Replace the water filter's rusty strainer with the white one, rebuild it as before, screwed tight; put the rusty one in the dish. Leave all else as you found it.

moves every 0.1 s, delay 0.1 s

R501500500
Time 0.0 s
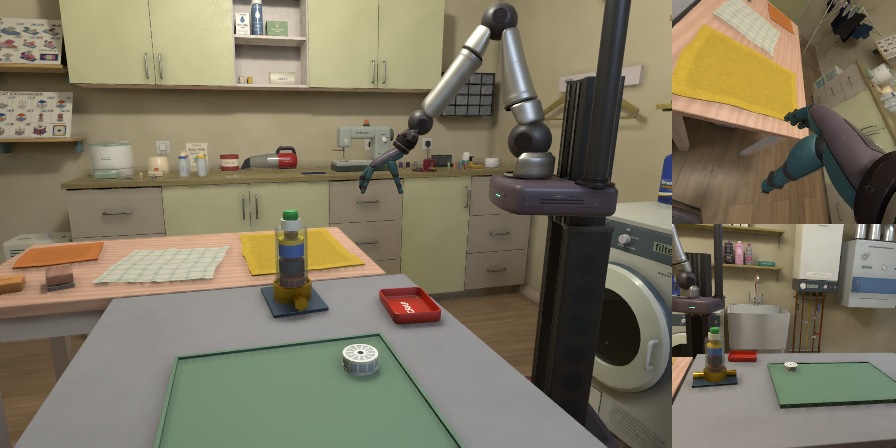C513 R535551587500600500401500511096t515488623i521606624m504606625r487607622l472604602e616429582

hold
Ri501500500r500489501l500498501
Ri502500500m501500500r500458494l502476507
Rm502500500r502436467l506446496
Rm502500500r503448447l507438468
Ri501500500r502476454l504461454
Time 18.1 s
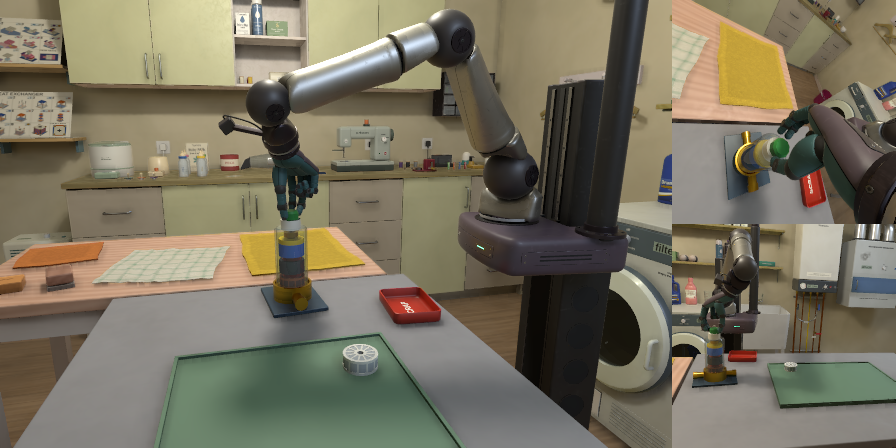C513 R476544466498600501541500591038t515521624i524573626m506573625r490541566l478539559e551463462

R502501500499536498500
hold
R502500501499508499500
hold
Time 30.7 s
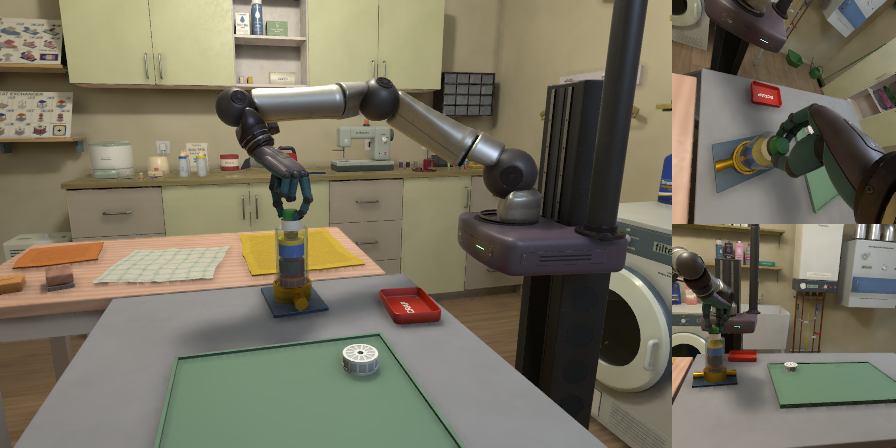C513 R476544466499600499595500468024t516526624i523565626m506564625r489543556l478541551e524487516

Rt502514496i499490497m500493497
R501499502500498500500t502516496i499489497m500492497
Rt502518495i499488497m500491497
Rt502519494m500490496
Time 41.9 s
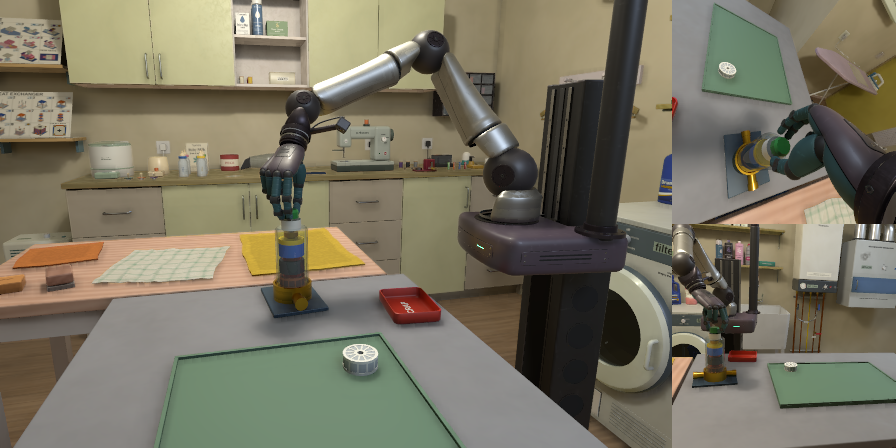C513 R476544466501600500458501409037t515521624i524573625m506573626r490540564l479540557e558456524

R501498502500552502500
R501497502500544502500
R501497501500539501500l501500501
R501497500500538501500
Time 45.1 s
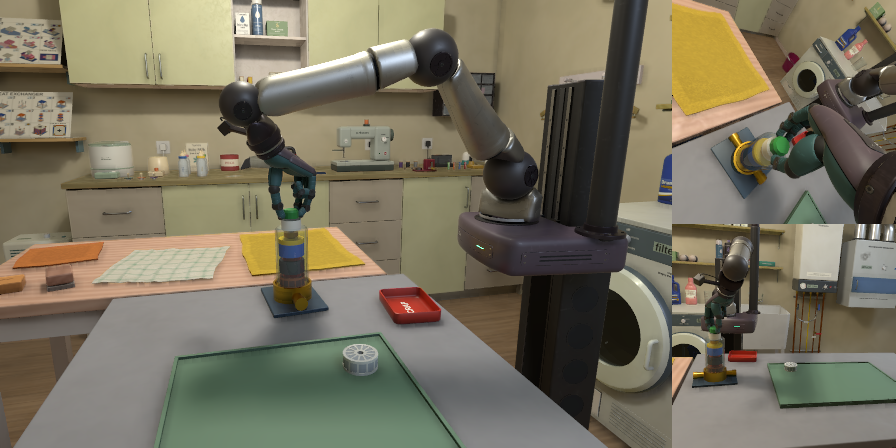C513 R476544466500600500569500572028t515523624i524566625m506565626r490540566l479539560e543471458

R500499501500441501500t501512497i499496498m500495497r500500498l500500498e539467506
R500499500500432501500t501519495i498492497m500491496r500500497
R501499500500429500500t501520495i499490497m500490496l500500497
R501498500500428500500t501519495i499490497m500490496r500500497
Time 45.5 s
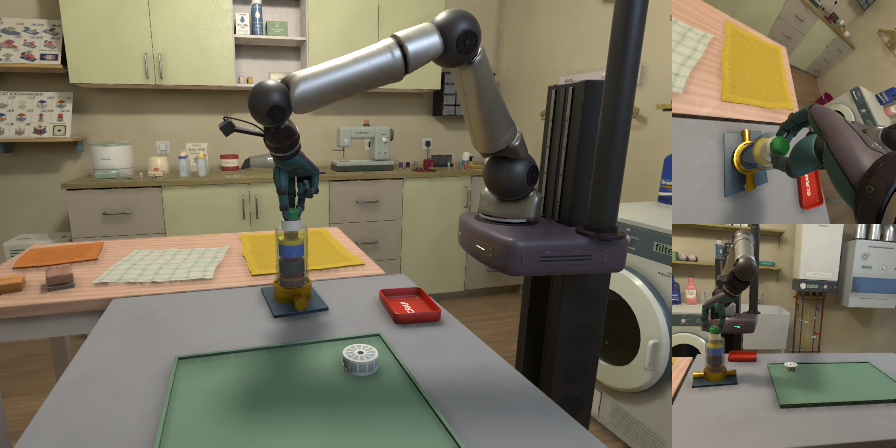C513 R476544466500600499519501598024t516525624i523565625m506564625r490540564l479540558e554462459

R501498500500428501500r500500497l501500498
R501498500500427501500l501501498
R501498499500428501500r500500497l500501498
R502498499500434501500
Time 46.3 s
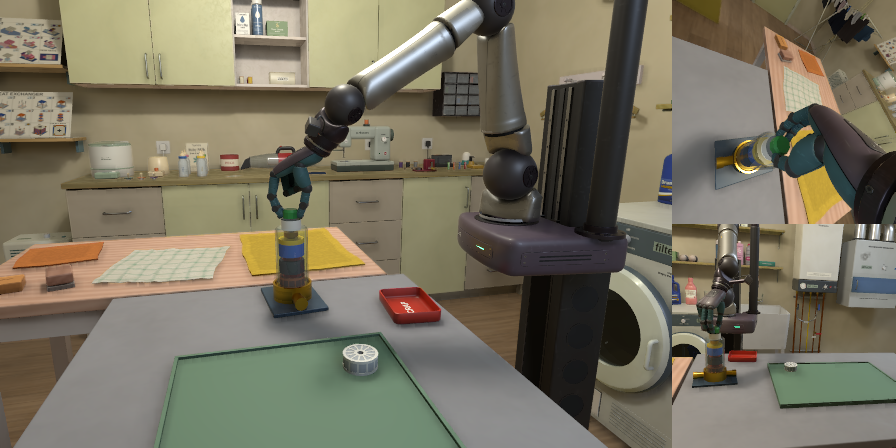C513 R476544466501600500403501524024t515527624i524566625m507565625r491540558l479540553e575445483

R502499500499461501500
R502499500499463501500r500502499l500501499
R501499500499462500500
R501499500499461500500
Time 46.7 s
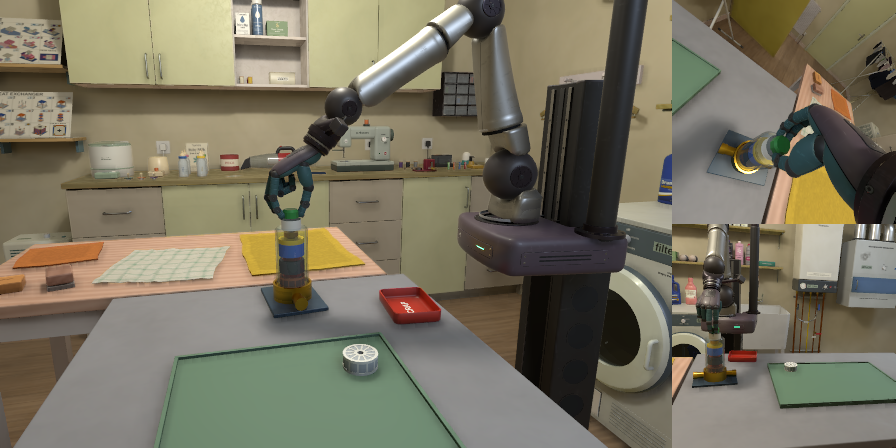C513 R476544466500600501403500477023t515527624i524566625m506565625r490541557l478542552e574444494

R501499500498460499500e477514555
R502499500498453499500
R502498500498443499500
R502498500497434499500
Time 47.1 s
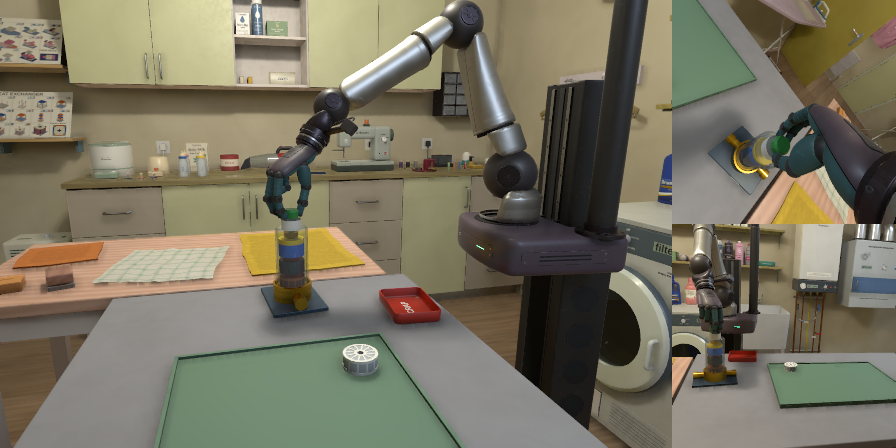C513 R476544466500600502423501437023t515527624i524566625m506565625r490542556l478542551e568448510

R502498501497430499500
R502498501497428499500
R502498501498428499500
R502498501499428499500
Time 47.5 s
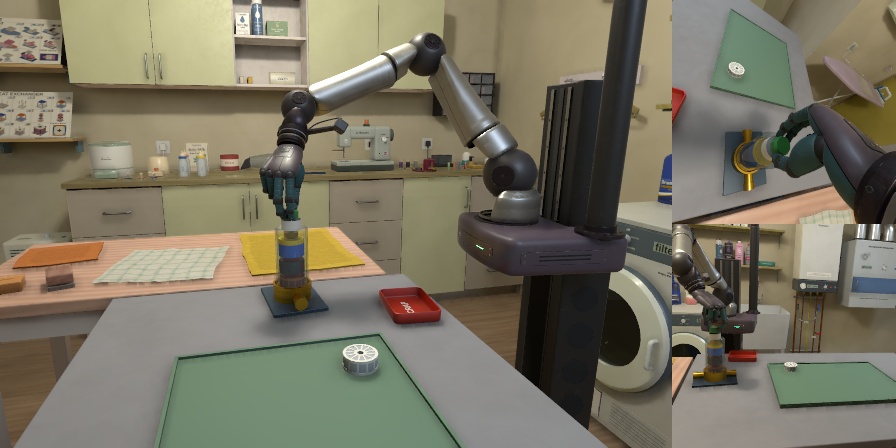C513 R476544466500600501487501401024t514526624i523565625m506564625r490542556l478542551e552462527

R502498501500428499500
R502498502500428500500
R502499502500428499500
R501498502500435499500
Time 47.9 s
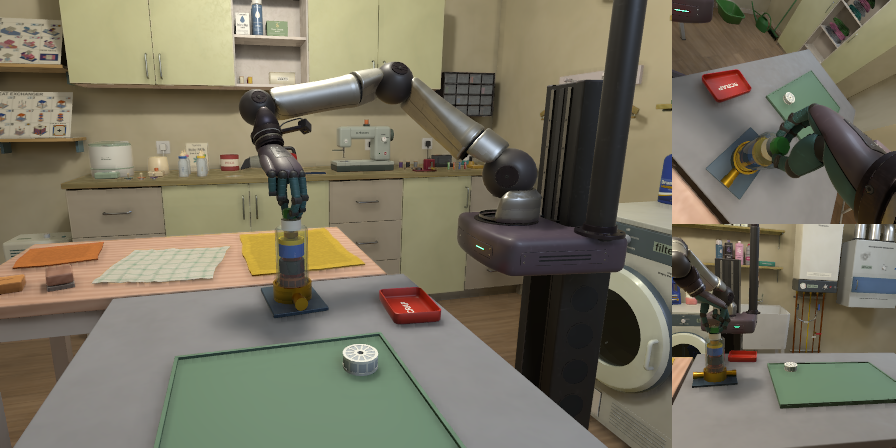C513 R476544466499600500564500423024t515526624i523565625m506564625r490542556l478542551e533478524

R501498501501446499500
R501498501501463499500
hold
R501498502500491500500
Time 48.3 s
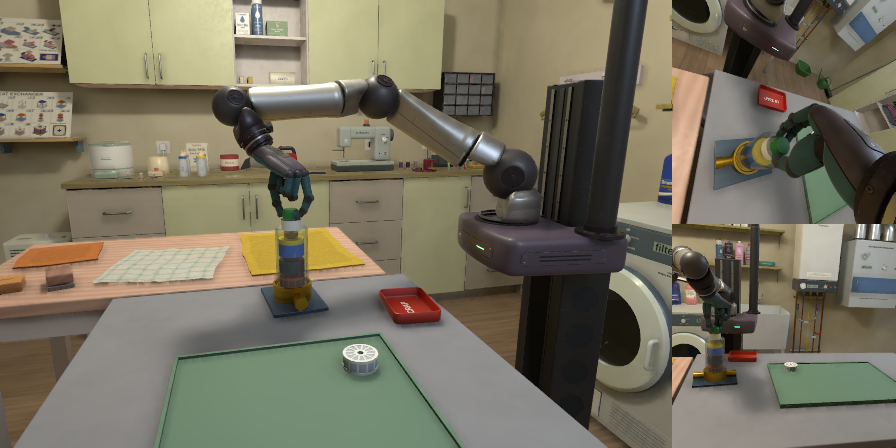C513 R476544466500600500597500477023t515526624i523565625m506564625r490542556l478542551e524485512

R501498502500497500500
hold
hold
R501499501
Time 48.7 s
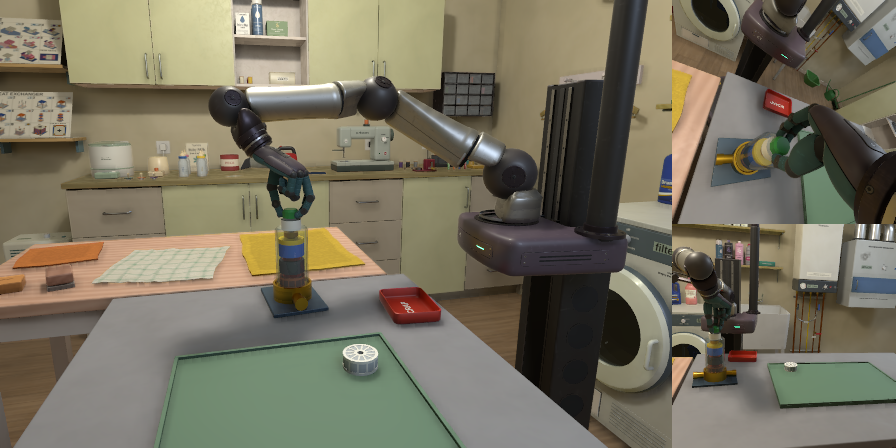C513 R476544466500600500599500485023t515526624i523565625m506564625r490542556l478542551e523486511

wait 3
R501499501500502500500t501514496i499493498m500492497
R501498502500505500500t500505499i500497499m500497499
R501498502500515500500t500499500i500501500m500501500
R501498502500528500500t500497500i500503500m500503500
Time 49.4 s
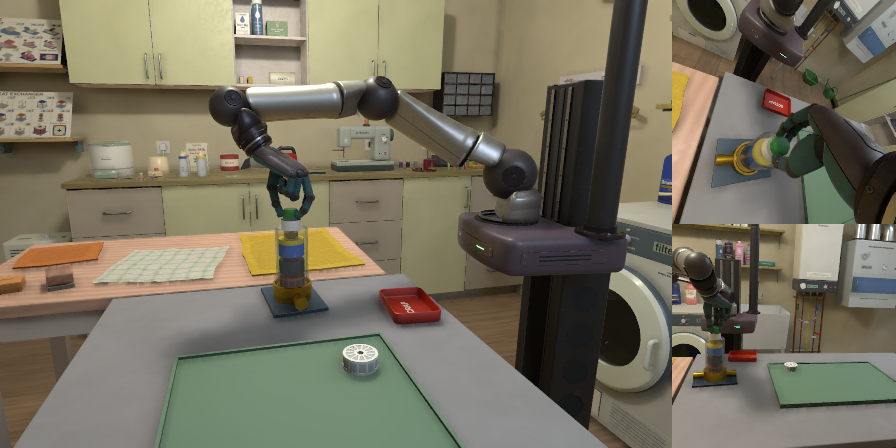C513 R476544466500600500598500481025t515525624i524566625m506564626r490542556l478542551e523486511

R501499501500545500500t501495500i500505500m500505500
R501499501500559500500t501494500i500507500m500508499r500500503l500498503
R502499501499568500500t501497500i500505500r500499504l500499503
R502499501499572500500t500499500m500504500r500498507l500499504
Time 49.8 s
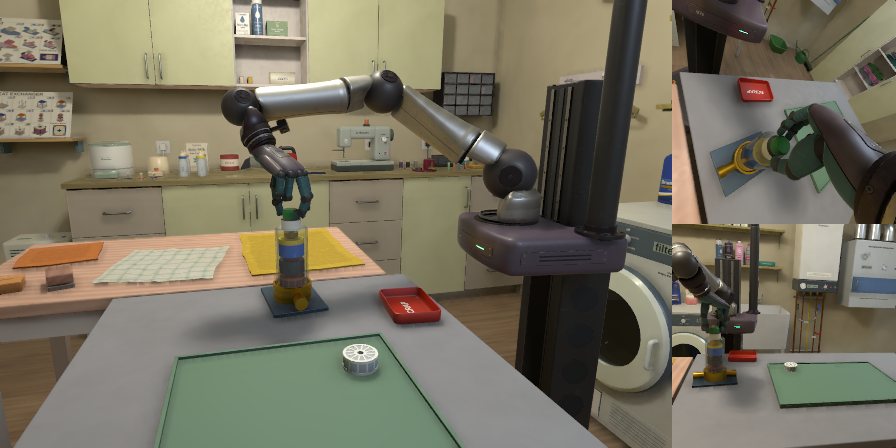C513 R476544466500600501578500437037t515520624i524572625m506571625r490542558l478541553e528482519

R502499501499573500500t500501500r500499504
R501499500499573500500m501499500r500500504l501498504
R501499500499573500500t500501500r500500502
R501500501499574500500r500499503l501499503
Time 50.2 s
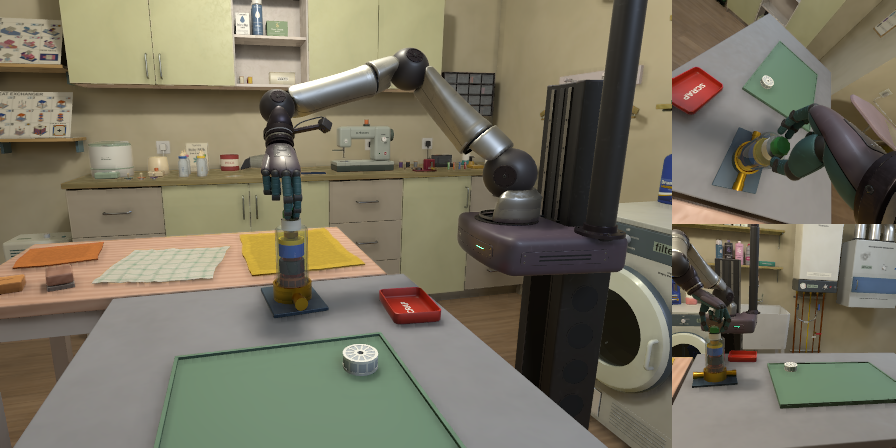C513 R476543466500600501508501400038t515520624i524573625m506573625r490541563l478540557e544468528

R501500501499574500500r500500502
R501501501499572500500r500500502
R501500502499563501500l500500501
R501499501500552502500
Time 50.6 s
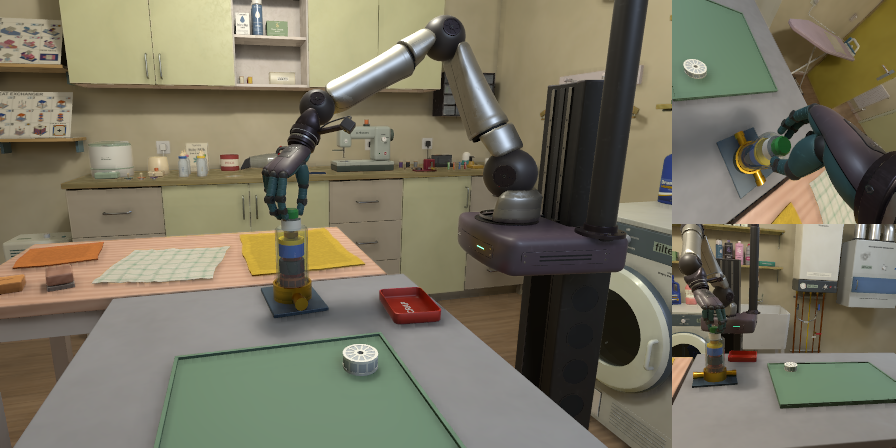C513 R476544466502600500433502425038t515521624i524573625m507573625r490541566l479539559e562452518

R501497501500544502500
R501497501500540501500
R501497500500538501500
R501497500500537501500
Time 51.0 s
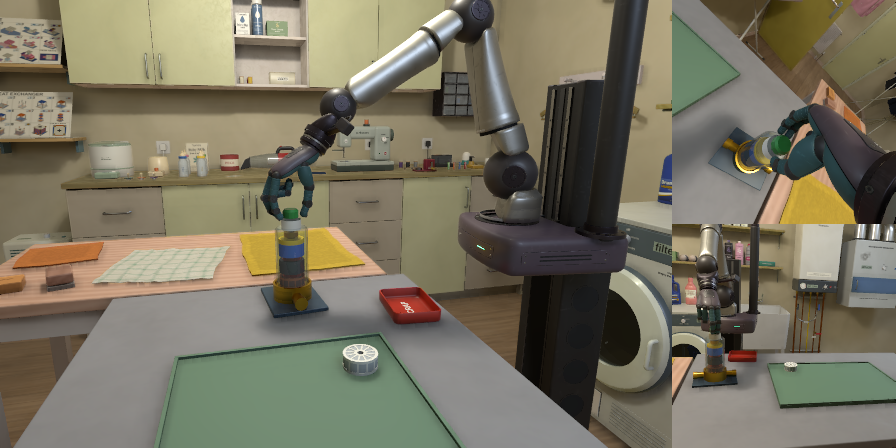C513 R476544466501600500405501468038t515521624i524573625m507573625r490541566l479539560e572445500

R501498500500537501500
R501497501500539501500
R501498501500544501500
R500498501501550501500
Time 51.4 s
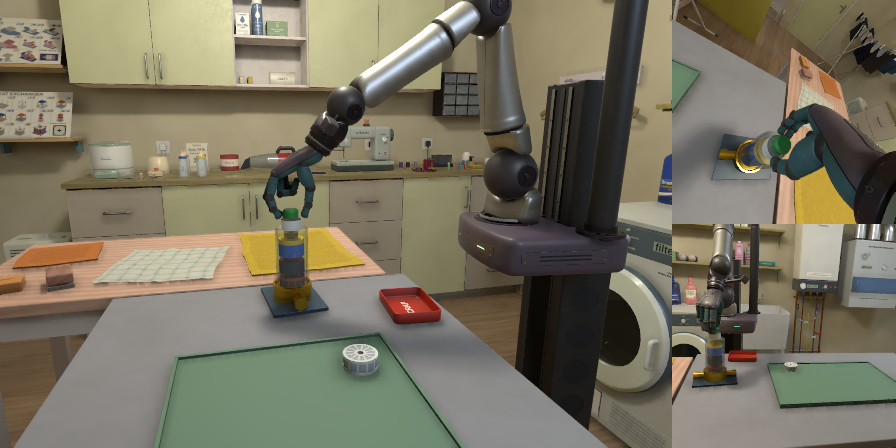C513 R476544466501600499400501509038t515521624i524573625m507573625r490541566l479539560e576444487

R500498501501557501500
R499498501501564501500
R500498501501569500500
R501499501501572500500e462529457
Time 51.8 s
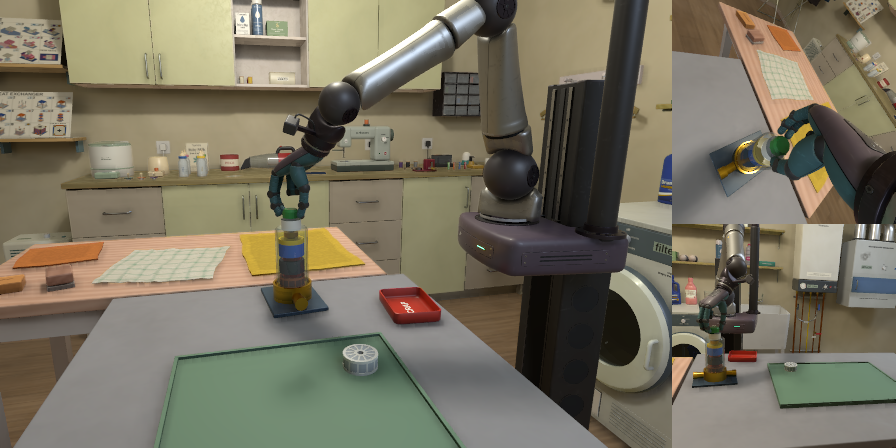C513 R476543466500600499426501567038t515521624i524573625m507573625r490541566l479539560e573447474

R502500500501573499500
R503501500500573499500
R503501500500573499500
R503501500499573499500
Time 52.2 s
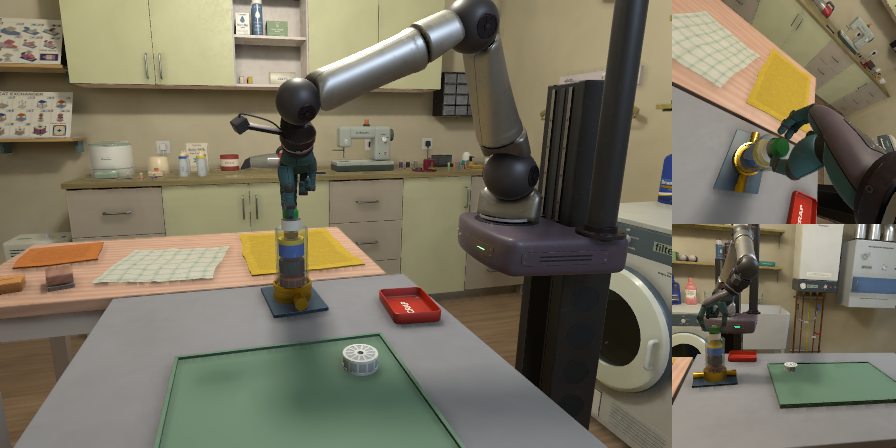C513 R476543466499600500498500600038t515521624i524573625m507573625r490541566l479539560e561457461

R502501499499567498500
R502502500499556498500
R502501500499540498500
hold
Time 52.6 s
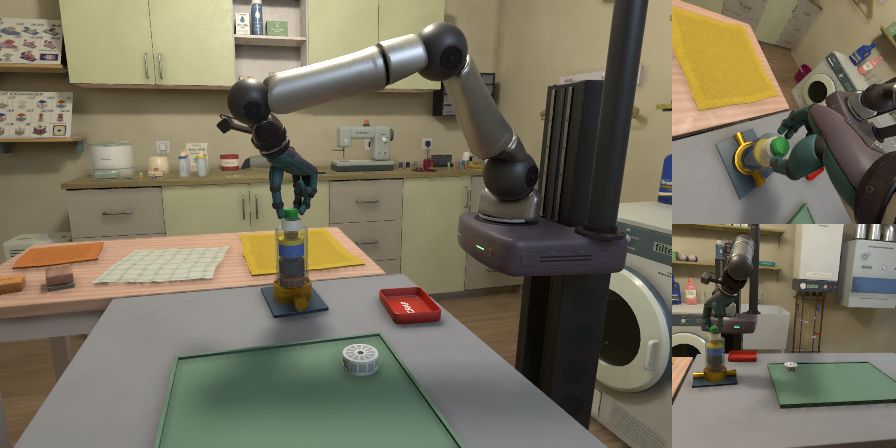C513 R476543466499600501564500577038t515521624i524573625m507573625r490541566l479539560e546469457

R501500501499510499500
R501500501
hold
hold
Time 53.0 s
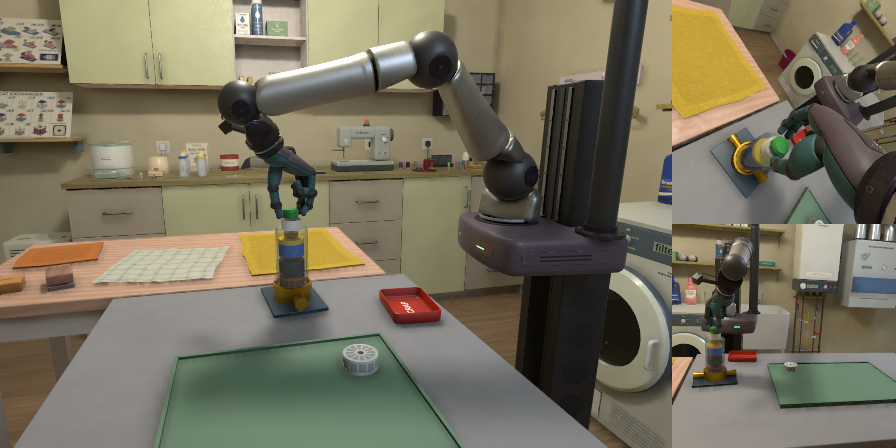C513 R476543466500600500574500567038t515521624i524573625m507573625r490541566l479539560e542472457

R501500501499499500500t500505500i500495500m500495500
hold
R501500501499497500500i500495500
R501500501500494500500t500504500i500495500m500495500
R501500501500484500500t500499500i500495500m500495500
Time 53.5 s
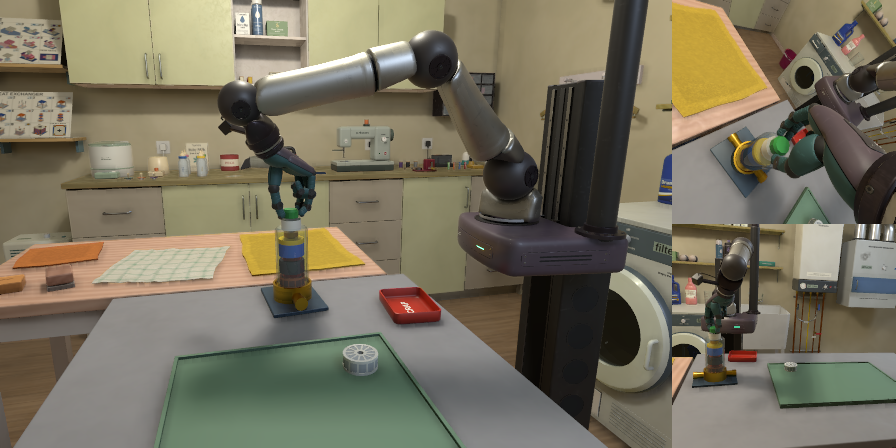C513 R476544466500600500573500568029t515525624i524569625m507568625r490541566l479539560e543472458

R501500501500471500500t500502500i500499500m500499500
R501500501500455501500t500510497i499496498m499497498r500500498l500500498
R501499501500442501500t501519495i499493498m499494497r500500497
R501499501500433501500t501520494i499491497m499492496l501500497e545461513
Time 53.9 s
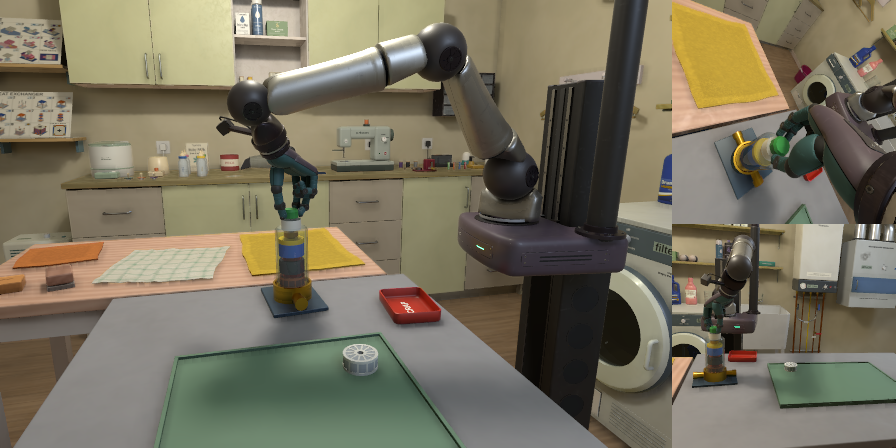C513 R476544466500600499553500585027t515525624i524567625m506567625r490541566l479539559e548468457

R501498501500429500500i499490498m500491497r500500497l501501497
R501498501500428500500r500500497
R501498501500428501500l500500498
R502498500500428501500r500500497l500500498
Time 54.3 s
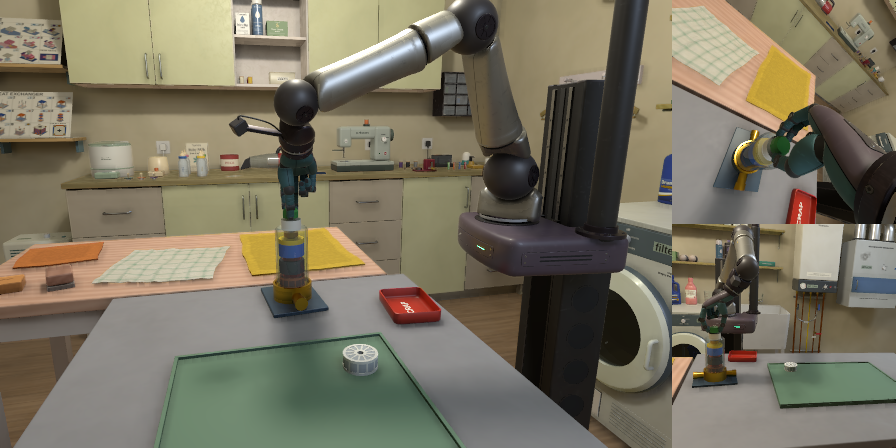C513 R476544466501600499479501598024t516527624i524566625m506566625r490541562l479540556e562455462

R502498500500429501500
R502498500500434502500r500500497l500501498
R502498500500441502500
R502498500499447501500i498491497r500501497l500501498
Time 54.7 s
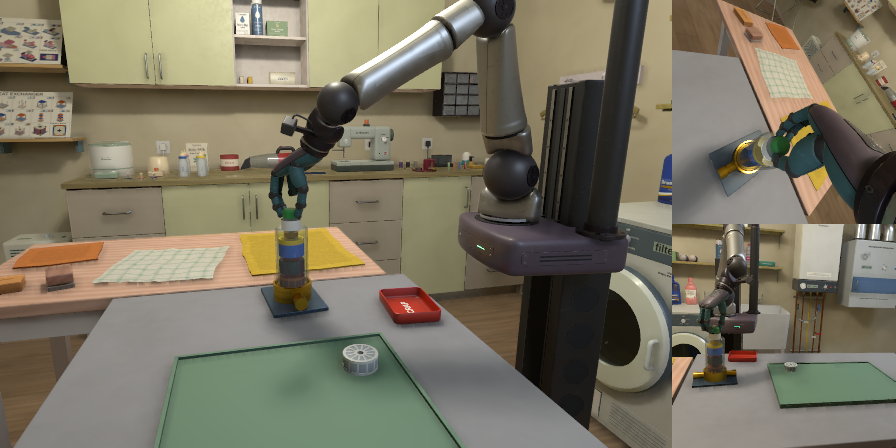C513 R476544466501600499415501553024t516527624i524566625m506566625r490540559l479540554e574446476

R502497501499453501500
R502497501499458501500
R501497501499461501500t500517495i498489497r499501499l500501499
R501497501499462501500
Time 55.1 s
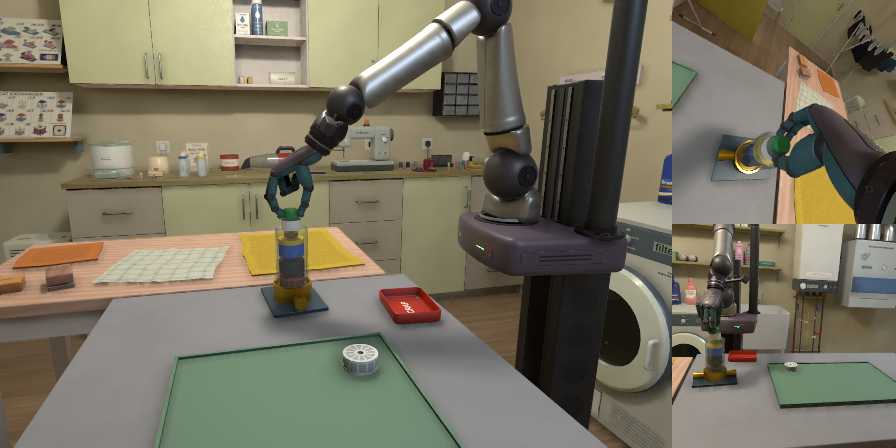C513 R476544466501600500400501500024t516528624i524567625m506567625r491541557l478541552e576444488

R501497501499462501500
R501497501499461500500
R501496501499460500500
R501496500498460500500
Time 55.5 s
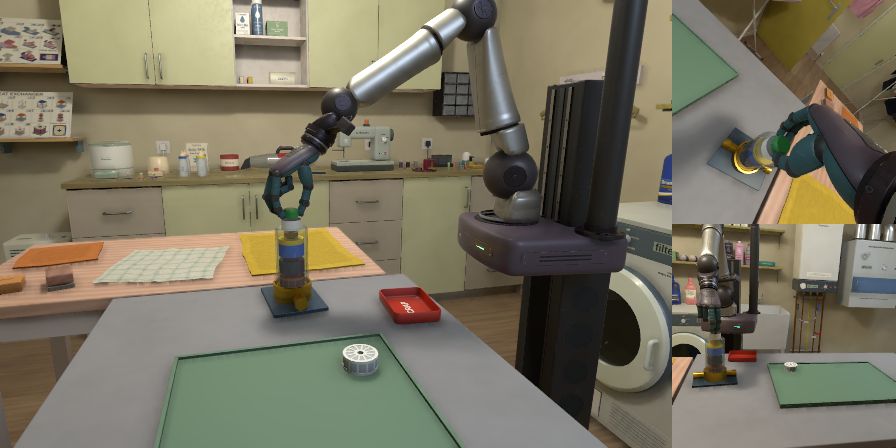C513 R476544466500600501409500458024t515528624i524567625m506567625r490542556l478542551e572445501

R501495500498461500500e476518547
R501495501498470500500e480516536
R501495501498482500500
Rt501512497i499492498m500492498r500501499
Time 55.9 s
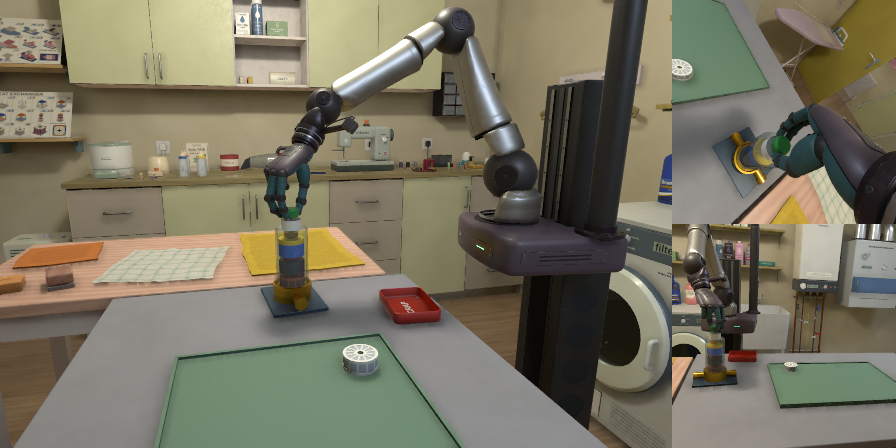C513 R476543466500600500435500424024t515528624i523567625m506567625r490542556l478542551e565450514

Rt501511497i499493498m500493497
hold
hold
hold
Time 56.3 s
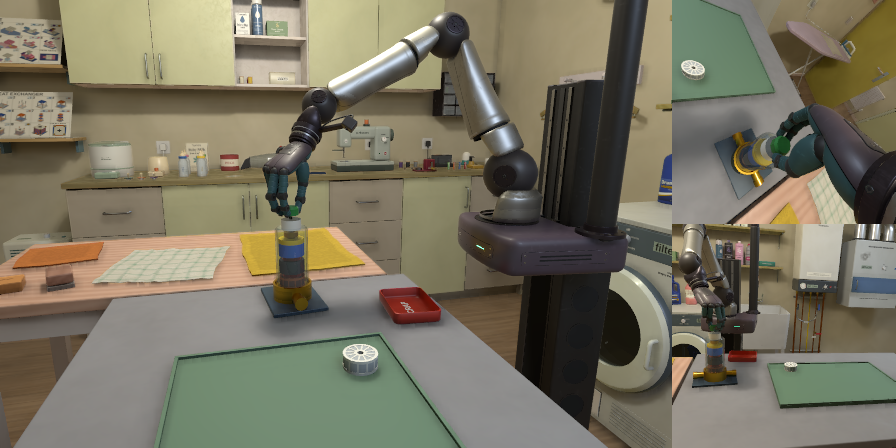C513 R476542466500600499440499420025t515527624i524566625m506567625r490543556l478542551e564451517

hold
R501500500
hold
hold
Rm501494498
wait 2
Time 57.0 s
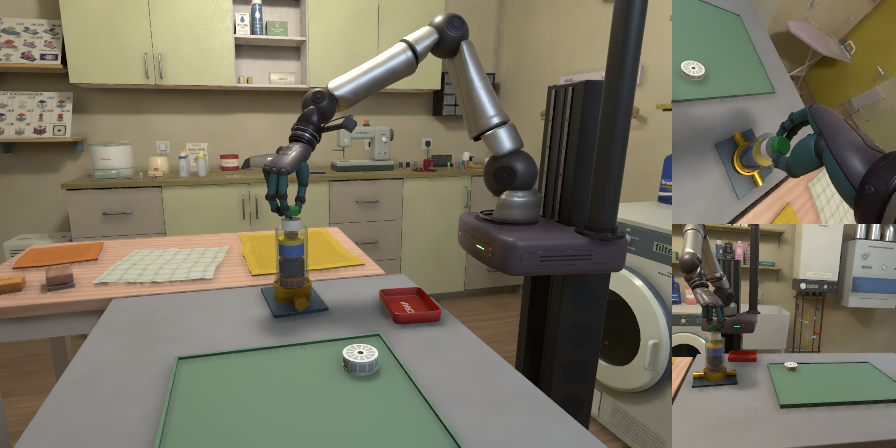C513 R476543466500600499440499420025t515526624i524566625m506566624r490543556l478542551e564451517

R501492500
R502485497
R504481483500499500500
R506483465500498500500
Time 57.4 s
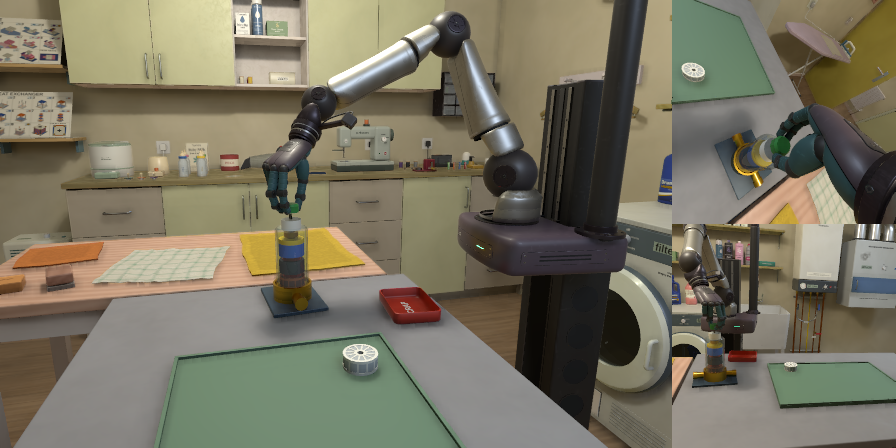C513 R476540465500600499440499420025t515526624i524566625m507566625r490543556l478542551e565450516

R509493448500497500500
R510504438500497500500
R510513435500497500500
R511519434500497500500
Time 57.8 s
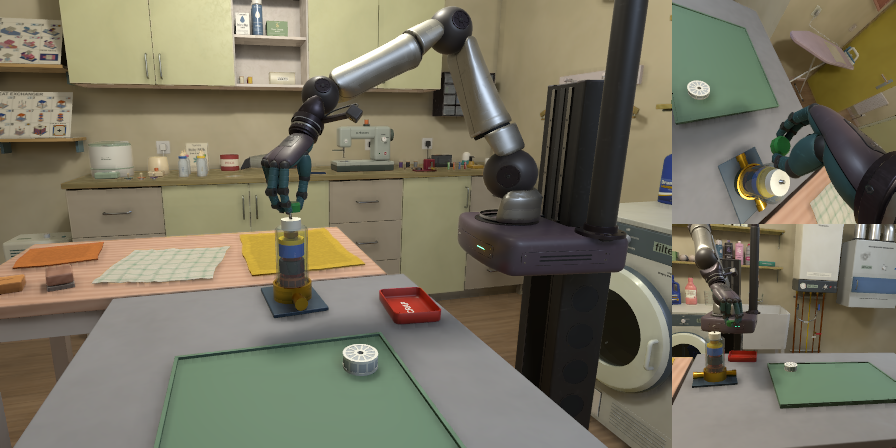C513 R478539449500600499443500418025t515526624i524566625m507566625r490543556l478542551e564449511

R511523434500497500500
R511525435500497500500
R510527436500497501500t502515496i499492498
R510528436499497501500t502514497i499493498
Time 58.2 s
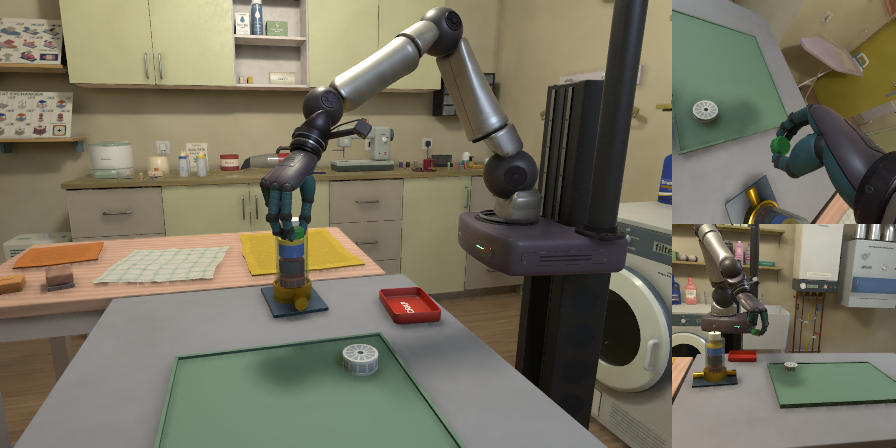C513 R482546427501600500445500416025t515526624i524566625m507566625r490543556l478542551e556452501

R511530437499497501500t502516496i499492498m499493498
R511532438499497500500t502518495i498491497m499492497
R511533439500497500500t501519495i498490497m499491497
R510534440500496501500m500491497
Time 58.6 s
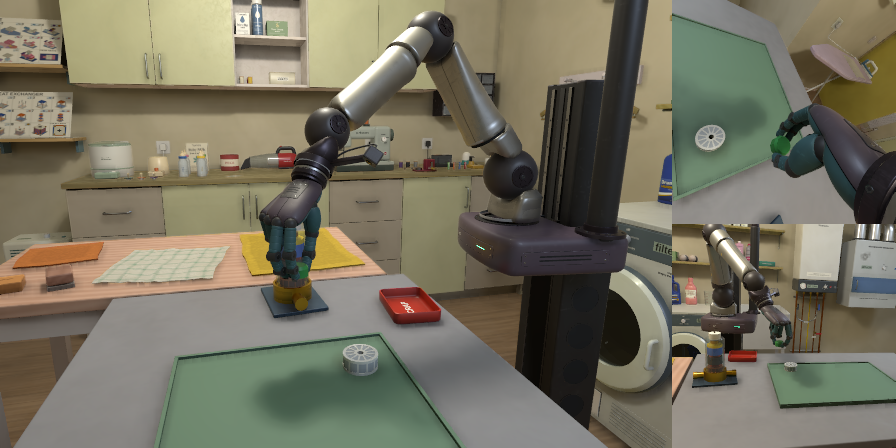C513 R485556406501600499448500414024t515527624i524566625m506566625r490543556l478542551e548457489

R510536441500496501500
R510538443
R509540448500497501500
R508540455
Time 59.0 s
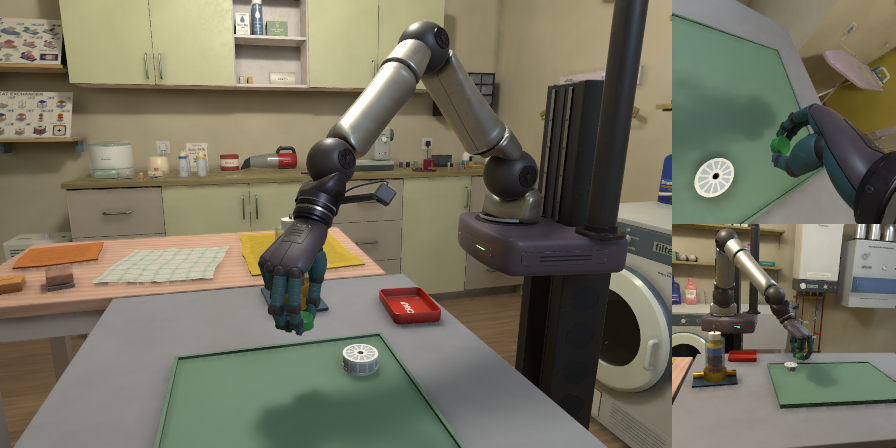C513 R488569387501600500452500412024t515527624i524566625m506566625r490543556l478542551e542465473

R506536466499498501500
R505530477499498500500
R503522488t501512497i499493498m500494498
R502516495
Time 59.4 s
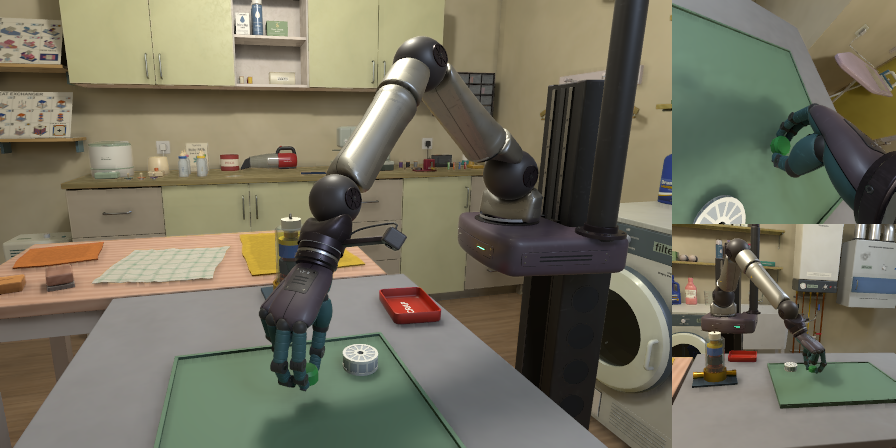C513 R489580375500600500454500411024t515527624i524566625m506566625r490543556l478542551e538474461

R501511499
R501508500
hold
hold
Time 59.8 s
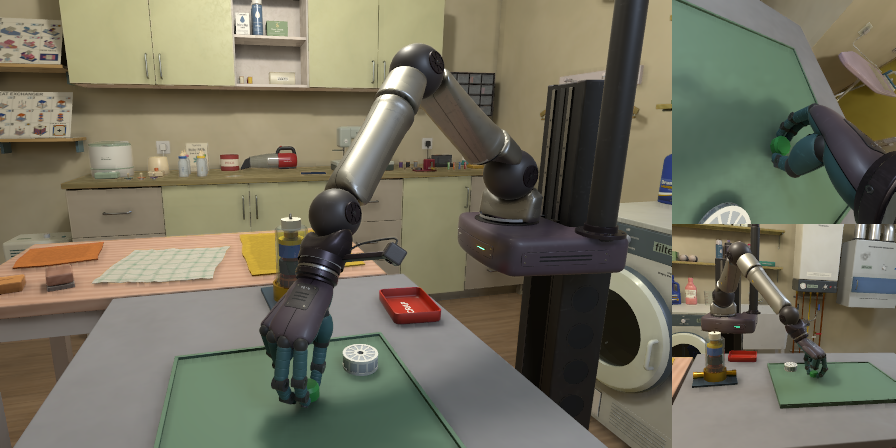C513 R489585375501600499454500411025t515527624i524566625m506566625r490543556l478542551e537477459

R501500501
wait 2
R501500501
R501501501
R500503501
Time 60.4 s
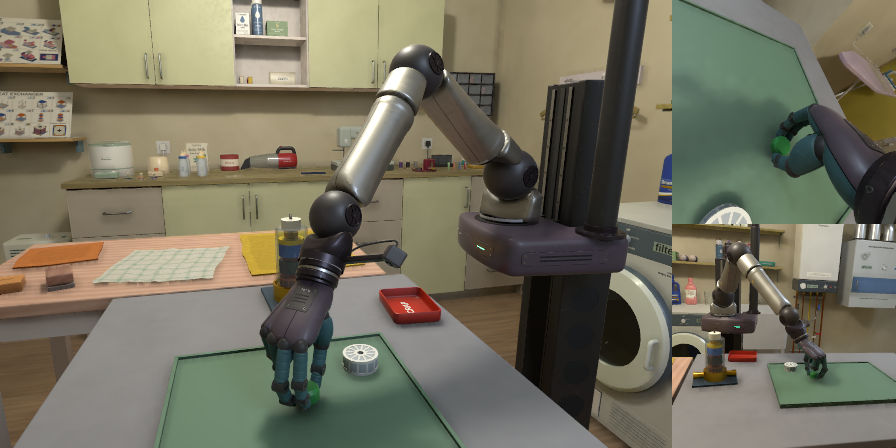C513 R490585374500600499454500411025t515527624i524566625m506566625r490543556l478542551e537478459

R500504502
R500504502
R501504502
R501504501
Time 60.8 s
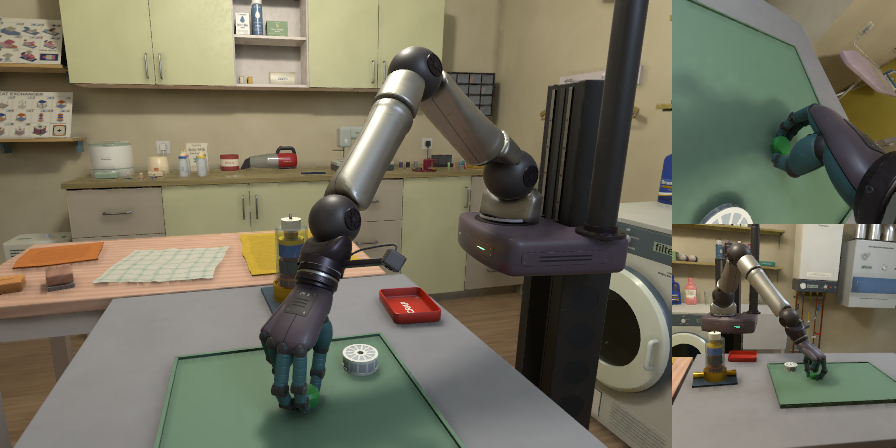C513 R489587375501600499454500411025t515527624i524566625m506566625r490543556l478542551e536479459

R501505501t500514496
R501499501t501516496i498491498m500493498
hold
Rt501516496
